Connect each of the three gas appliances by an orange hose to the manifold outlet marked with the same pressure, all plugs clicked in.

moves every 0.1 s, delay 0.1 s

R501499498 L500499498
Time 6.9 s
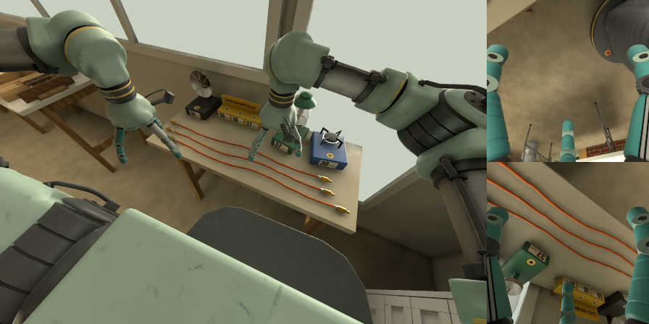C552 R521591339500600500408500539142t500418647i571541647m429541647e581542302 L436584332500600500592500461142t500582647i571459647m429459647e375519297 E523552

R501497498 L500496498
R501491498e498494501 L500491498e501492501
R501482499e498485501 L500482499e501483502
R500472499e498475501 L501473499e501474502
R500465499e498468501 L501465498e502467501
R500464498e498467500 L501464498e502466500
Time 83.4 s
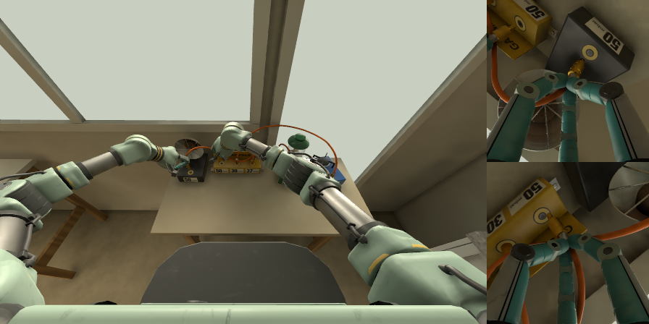C548 R471642395467582547462443573002t500493645i510502648m491502647e542590318 L430642379533582547463557427001t500506645i509497647m490497647e378579290 E500548

Rt500504498i484494492m515495492
Rt500505497i483494491m516494491
Rt500504498i486495492m514495492
Rt500501500i489497495m511497495
hold
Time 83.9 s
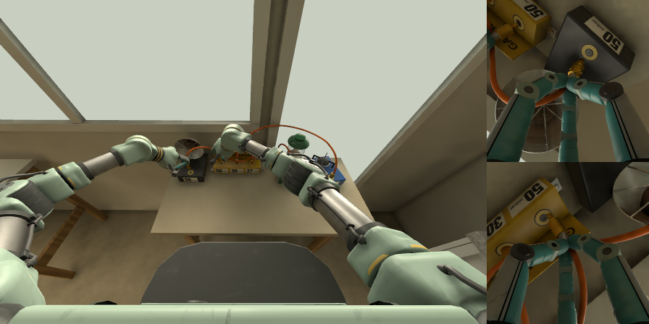C548 R471642395467582547462443573002t500492644i510502648m491502647e541590318 L430643379533582547463557427001t500506645i509497647m490497647e378579290 E500548

R503498498 L502498498
Rt500503498i487496493m513496493 L503498498
Rt500504498i485495492m514495492
R503498498t500505498i484495492m515495492
Rt500506497i483494491m516494491 L502498499
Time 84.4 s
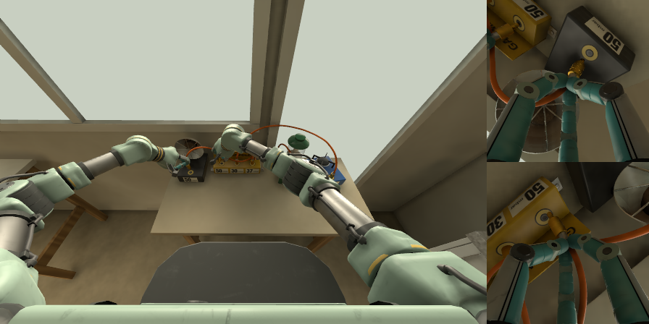C548 R471643395467582547462443573002t500492645i510502648m491502648e542590318 L431643379533582547463557427001t500506645i509497647m490497647e378579290 E500548

Rt500503498i486496493m513496493
Rt500502499i488497494m511497494
hold
Rt500503499i487496494m513496494
Rt500504498i486496493m514496493
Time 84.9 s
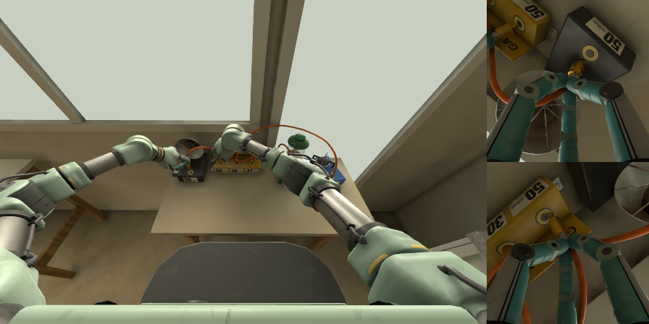C548 R471643395467582547462443573002t500492645i510502648m491502648e542590318 L431643379533582547463557427001t500506645i509497647m490497647e378579291 E500548

Ri485495492m515495492
Rt500506497i483494491m516494491
Ri482494490m517494490
R501498496503500498500t500507497 L501498497
R501499494507500496500t500502499i488497494m512497494 L501499494499500501500
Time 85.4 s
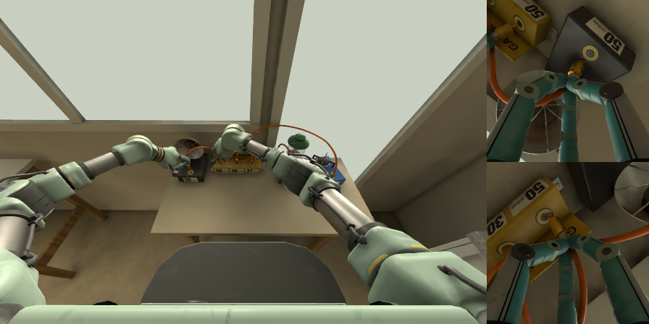C548 R471643395467582547462443573002t500493645i510502648m491502648e542590318 L431643379533582547463557427001t500506645i509497647m490497647e378579291 E500548

R501500492512500494500 L501499492498500502500
R502501492515500493500 L501499492
R502501493516500493500t500503499i487496494m513496494 L501499493498500502500
R501502493516500493500t500504498i486496493m514496493 L501500494498500502500
R500501494513500494500t500505498i484495492m515495492 L501500495498500502500
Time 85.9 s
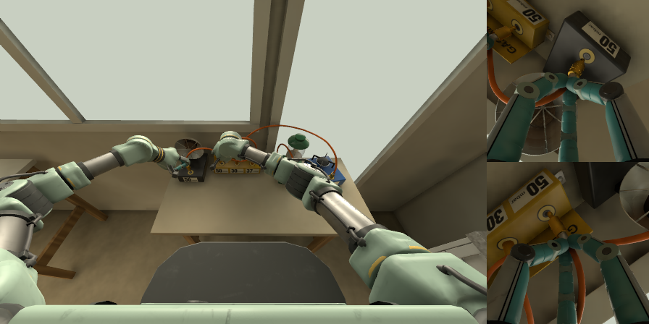C548 R472643394473577558457437565002t500492645i510502648m491502648e544594316 L431643377531583545462555426001t500506645i509497647m490497647e378578290 E500548

Rt500506497i483494491m516494491 L501500497
Ri482493490m517494490
Rt500504498i485495492m515495492
Rt500502499i488497494m512497494
hold
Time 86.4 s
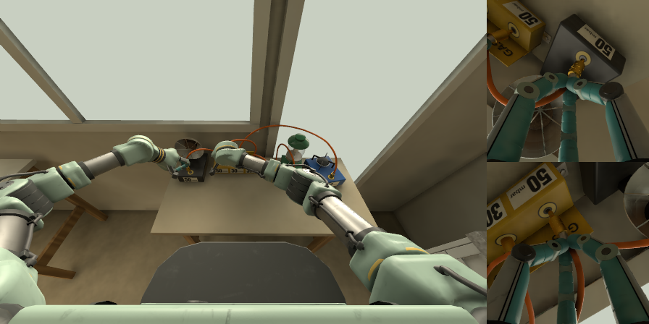C548 R472644393477571566454432557002t500493645i510502648m491502648e545597315 L431644376530585544461553425001t500506645i509497647m490497647e378578291 E500548

Rt500503499
Rt500504498i486496493m513496493
Ri485495492m514495492
R501500499t500505497i484494491m516494491 L502499499
R502503500t500504498i485495493m514495493 L503501499499500501500
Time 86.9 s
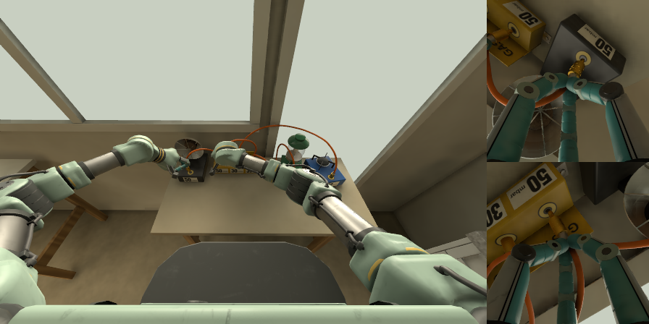C548 R472644393477571566454432557002t500493645i510502648m491502648e545597315 L431644376530585544461553425001t500506645i509497647m490497647e378578291 E500548

R503505501t500503499i487497494m512497494 L503503500498500501500
R503505502 L502504501
R502504503t500504498i486496493m513496493 L502504503
R502504504t500505497i485495492m515495492 L501504503
R501503504i484494491m516494491 L501503503
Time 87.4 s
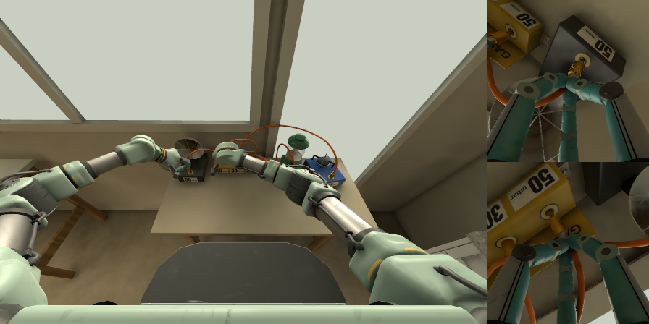C548 R472646394477571566454432557002t500493645i510502648m491502648e544597315 L431645377529586542460551424001t500506645i509497647m490497647e380579292 E500548

R502502503t500503498i487496493m513496493 L501502502
R502502500t500503499i487496494m512496494 L501502501
R501504497 L502503500
R501507495 L502506500
R501511494 L502508500
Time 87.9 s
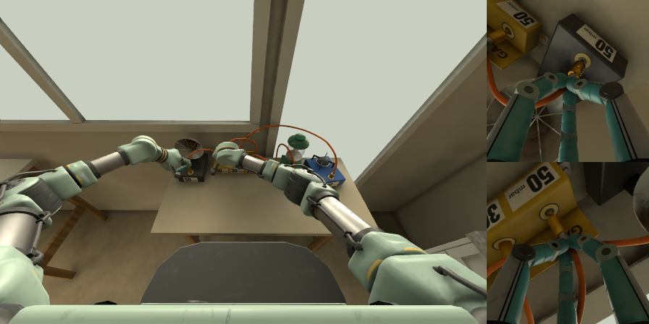C548 R472647395477571566454432557002t500493645i510503649m491503648e543597315 L431647378529586542460551424001t500506645i509497647m490497647e381580293 E500548

R501512495 L502509499
Ri487494493m514494493 L501508499i477512484m522511485
Rt500503498i486493492m515493492
R502506498t500504498i484493491m516493491
Rt500505497i483492490m517492490
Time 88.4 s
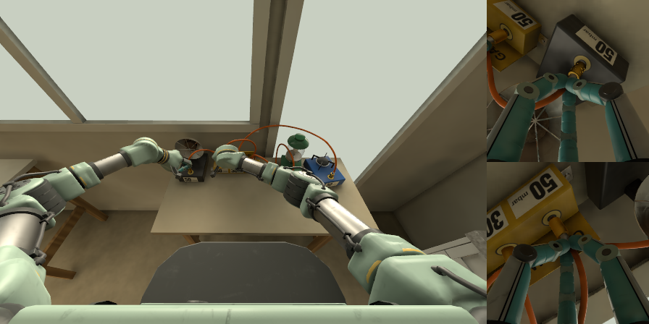C547 R471649395476571567454431556001t500494645i509504649m491504649e542598315 L431649379530585543460552424000t500505644i508497647m490496647e381581294 E500548

Rt500502499i486493492m515493492
Rt500501500i488494494m513494494
R502508498 L500506498
R503512497i487494493m513494493 L500511498
R504517496t500501499i486493492m514493492 L500516497
R504522495t500502499i485492492m515492492 L499520496
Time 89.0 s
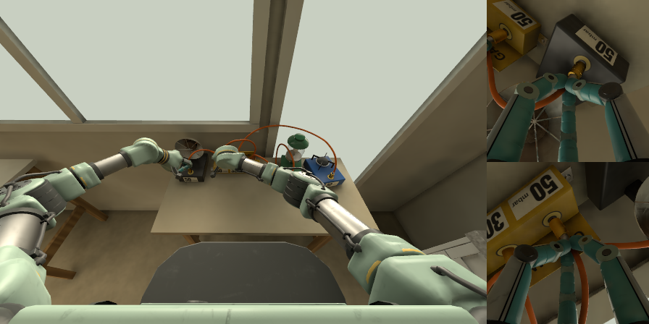C547 R471649395476570567454431556001t500496644i509505649m490505649e542599315 L431649380530585543461552424000t500504643i508496647m491496647e381582295 E500548

R505526495t500503498i484491491m517491491 L499524496
R505528495t500501500i487491493m514491493 L498526495
R505528496t500499500i488490493 L498524497
R500501502500500500500m514490493 L500501502500500500500t500496497i479512486m519511487
Lt500501501i484509491m514509492
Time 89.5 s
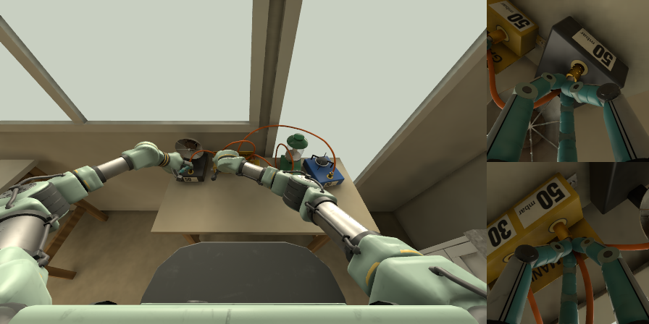C547 R471652395475569568455430555004t500497644i507510649m490509649e541601315 L430652381530584545461554425000t500499640i509495648m491493647e381584296 E500548

Lt500506504i489506495m508507496
Rt500501500i487489492m515490492 Lt500504503i488506494m509506495
Rt500502499i486491492m516492492 Lt500503502i486506493m510506494
Rt500502500i488493493m515494493 Lt500502501i485506492m512507493
Rt500501500m514494494 Lt500501501i484506491m513507492
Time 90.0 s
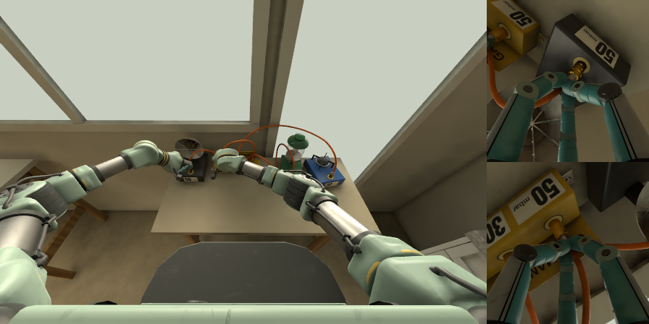C547 R471650394475569568455429554001t500495645i509504649m490504649e542601314 L431651380531584545461554425000t500501641i510497648m491495647e381583294 E500548

Rm514494493 Lt500500501i483507491m514508492
Lt500499501i482507490m515508491
R502503499 L500502499t500498500i481508489m516509490
R502500499 L500499499t500497499i480509488m517509489
R502499499 Li479509487m518510488
L501499499t500496498i478510486m519511487
L501499499t500495498i477510485m520511487
Lt500494497i476511484m521511486
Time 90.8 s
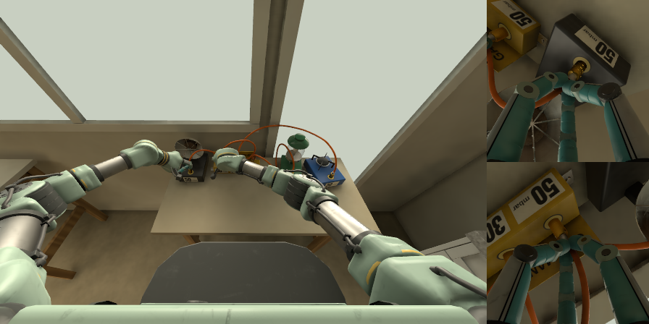C547 R471650394476569568454430555001t500495645i509504649m490503649e543600313 L431650379531584544461554425000t500501641i510497648m491495647e381582293 E500548

Li475511483m521512485
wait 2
R502499499 L501498499
R502496499 L501496499
hold
R502496499 L501496500
hold
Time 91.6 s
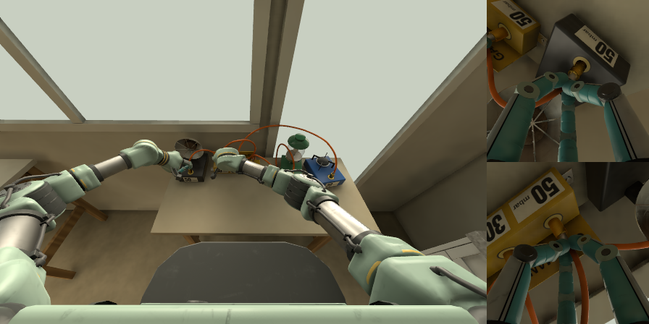C548 R471650393476570568454430555001t500494645i509503649m490502649e544600313 L431650379530584544461553425000t500501642i510498648m491496647e381582293 E500548

R502496498500500500500
Lt500493496
L501497499
hold
Rm514496493
R501498499t500497500i492498495m509499495 Lt500499499i482507488m515507489
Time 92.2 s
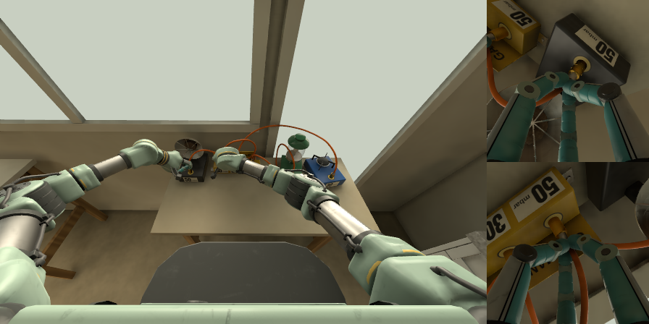C548 R472649393476570567454431556002t500494645i509502649m490502649e544600313 L432650379530584544461553425000t500501642i510499648m491497647e381582292 E500548

Rt500484501i507507498m494508498 L501498499t500516503i501496496m498497497
R501499498t500472501i520515498m481515498 Lt500529505i519485499m481487500
Rt500472501i522516498m478517498 L501499499t500534505i523483499m477484500
Ri519512499m479515499 Lt500526502i525481500m477485501
R502499498i510506500m490507500 L501499498t500512500i512491500m488493500
R503494496 L500494497i504496500
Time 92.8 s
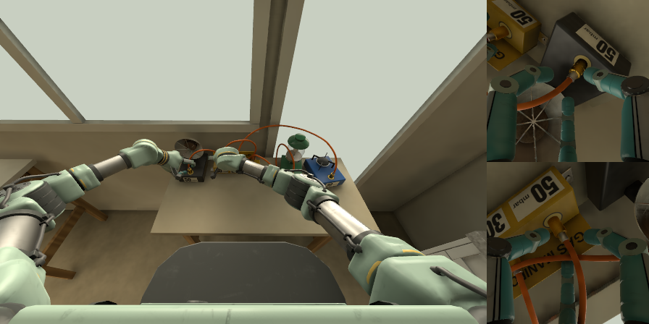C548 R471649393476570568454430555052t500464646i529516646m471517646e543600313 L431650379530584544461554425050t500534647i529484646m472484646e381582293 E500548

R504487492 L498485494
R505476487499500500500 L496473490
R505465482498500500500e514492506 L495462487499500501500i499501500
R506457480493501498500 L496454484496500503500
R505453479486502496500m500499500 L497451481492500506500
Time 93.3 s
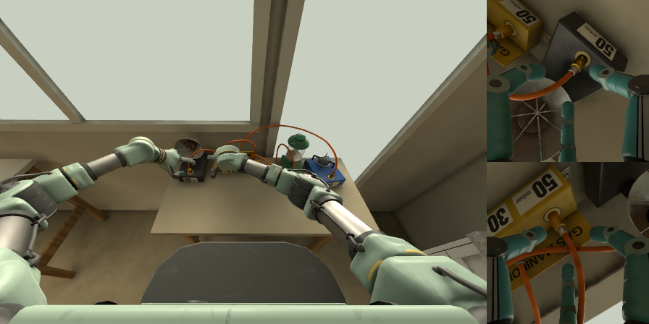C548 R473644390476570567454431556060t500462646i533519647m467519647e547600313 L430644377530584544461553425060t500538647i533481646m467481646e378579291 E500548

R503454477480502494500 L499453479489501508500
R501458476477502494500 L501458477487501510500
R500462473475502493500m501500500 L502464473487501510500
R499466470475502493500 L503468469487500510500
R499471464475502493500 L504473462487500510500
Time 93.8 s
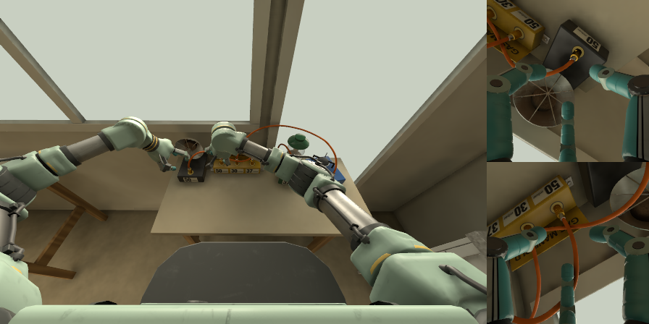C548 R474629382482585550452448571060t500462646i533519647m467518647e545590318 L429628369522592533456539419060t500538647i533481646m467481646e376567292 E500548

R497475458475502493500 L505478455487500510500
R497482453477502494500 L506485450487501510500
R497487452480501495500 L507491448489501508500
R498494455485501496500 L507497452491501507500
R498498462489501497500 L506500458
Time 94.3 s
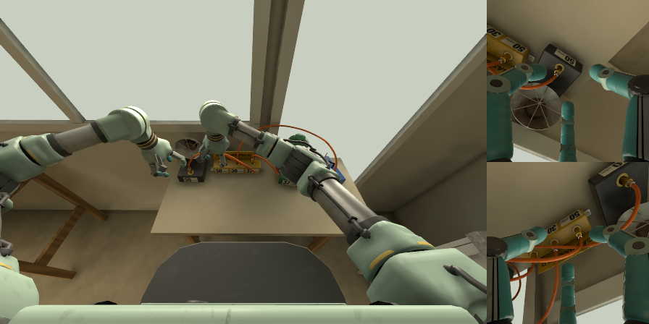C548 R473621366491597521451477584059t500462646i533519647m468519647e539581321 L430620353510598517452520415060t500538647i533481646m467481646e375559293 E500548

R499499473493501498500 L505501470496500503500
R500499484
hold
hold
hold
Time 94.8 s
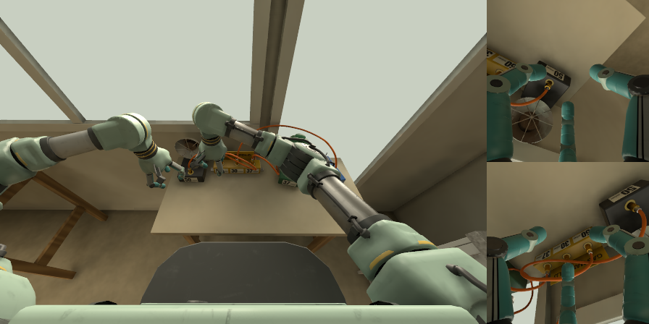C548 R472621356494599511451487586059t500462646i533519647m468519647e539579322 L432621342506599512451513414060t500538647i533481646m467481646e373557291 E500548

hold
hold
hold
hold
hold
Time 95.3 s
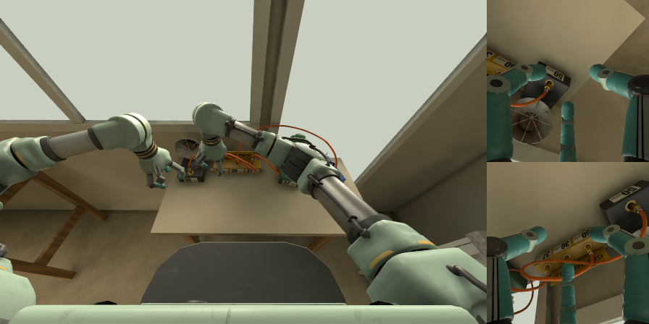C548 R472621356494599511451487587059t500462646i533519647m468519647e539579322 L432621342506599511451513414060t500538647i533481646m467481646e373557291 E500548

hold
hold
hold
